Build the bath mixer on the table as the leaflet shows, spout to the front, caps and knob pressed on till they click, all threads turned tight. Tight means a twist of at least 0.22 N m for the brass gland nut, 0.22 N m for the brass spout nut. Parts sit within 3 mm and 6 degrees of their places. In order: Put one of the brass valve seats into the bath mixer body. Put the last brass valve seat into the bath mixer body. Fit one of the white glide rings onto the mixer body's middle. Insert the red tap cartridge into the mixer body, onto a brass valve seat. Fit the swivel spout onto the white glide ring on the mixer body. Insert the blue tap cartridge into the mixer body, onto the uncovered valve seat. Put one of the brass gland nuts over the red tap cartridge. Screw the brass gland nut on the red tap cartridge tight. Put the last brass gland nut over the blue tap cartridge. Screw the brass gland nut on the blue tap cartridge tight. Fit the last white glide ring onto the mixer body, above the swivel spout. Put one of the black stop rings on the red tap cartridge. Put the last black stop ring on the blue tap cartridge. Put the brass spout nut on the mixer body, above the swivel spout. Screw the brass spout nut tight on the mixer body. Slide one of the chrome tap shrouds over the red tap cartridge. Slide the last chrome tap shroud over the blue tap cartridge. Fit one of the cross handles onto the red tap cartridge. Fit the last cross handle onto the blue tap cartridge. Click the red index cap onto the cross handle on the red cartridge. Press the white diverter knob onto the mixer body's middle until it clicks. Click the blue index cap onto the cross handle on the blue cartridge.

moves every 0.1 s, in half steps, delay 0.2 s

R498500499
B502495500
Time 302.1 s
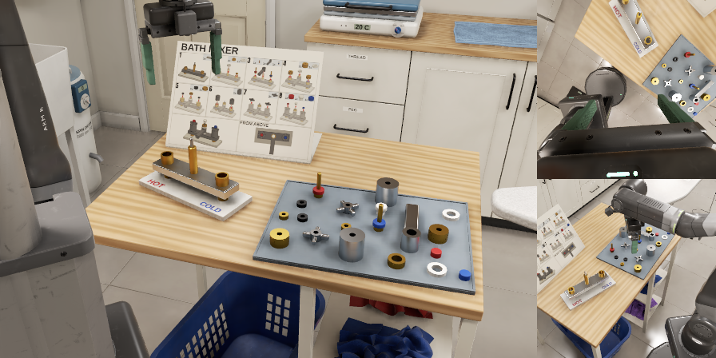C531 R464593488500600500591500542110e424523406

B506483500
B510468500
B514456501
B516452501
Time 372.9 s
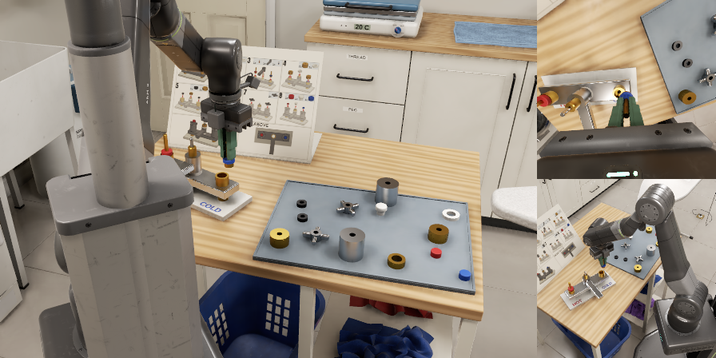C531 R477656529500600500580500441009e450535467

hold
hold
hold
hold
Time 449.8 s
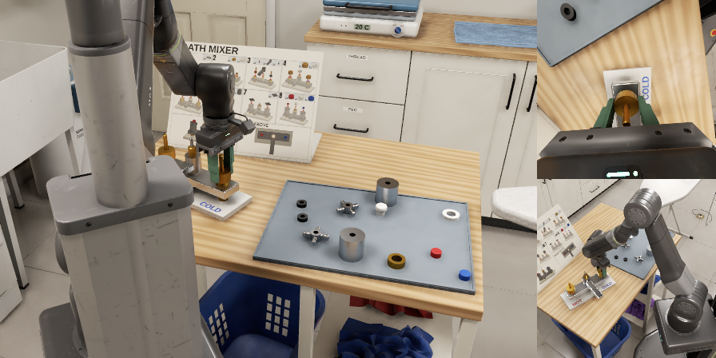C531 R475670530500600500441500419040e450540476

hold
R500494497
R498472499
R498446499
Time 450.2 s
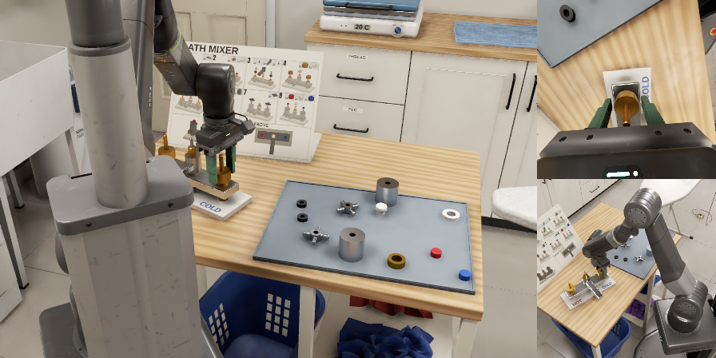C531 R475669530500600500440500420052e450540476

R500426497
R505420497
R525432495500496500500
R549452491500490500500
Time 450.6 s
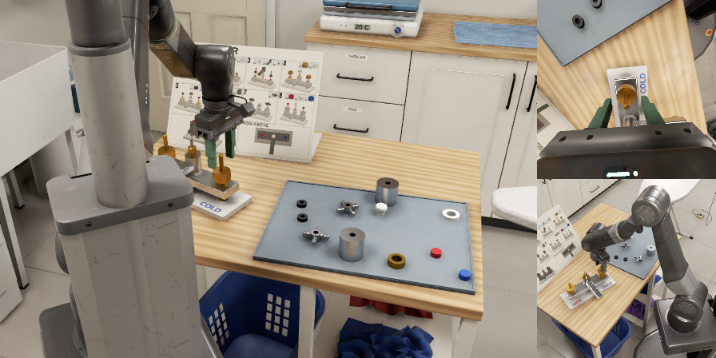C531 R475657530500600500440500420052e449536469

R577474489500480500500
R598488486500474500500
R607500485498472499500
R607506485498472499500
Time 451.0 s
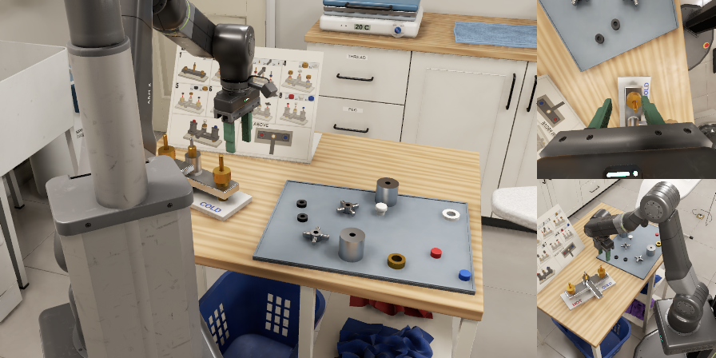C531 R488648529500600501449500414052e453533463

R605512484500472500500
R605514484501472498500
R605516484501470498500
R604516485500470497500
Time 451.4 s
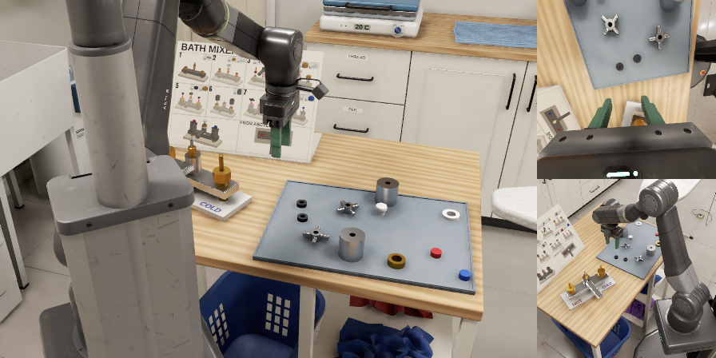C531 R512650526499600500468500405052e464536466

R604518485500472497500
R604520485500472500500
R604520485500472500500
R604520485501472498500
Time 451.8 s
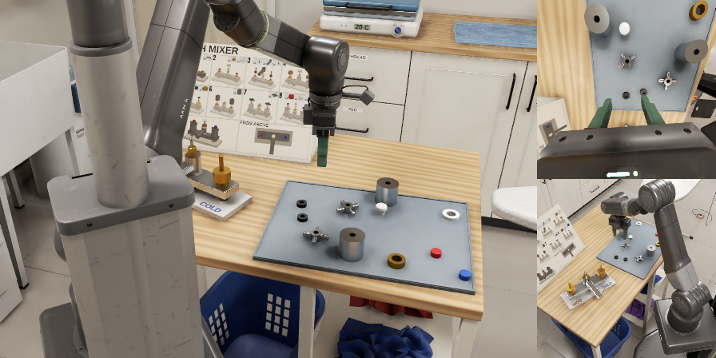C531 R535654523500600500490500401052e477542470

R602522484501472498500
R602524484500472497500
R601526485498470499500
R601526485500470500500
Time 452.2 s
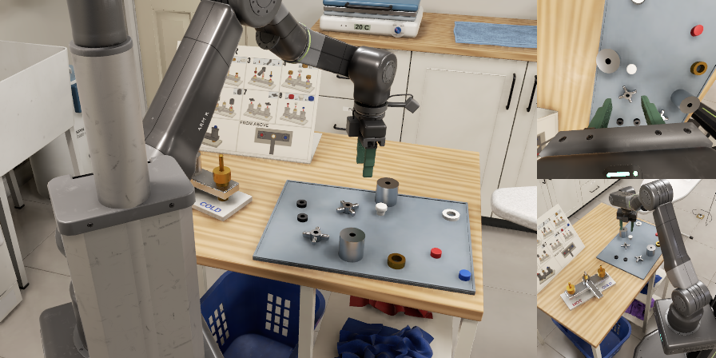C531 R558659519500600500511500401052e491552473

R604528485501472498500
R601528485501472498500
R600530487500472500500
R598534486500474500500
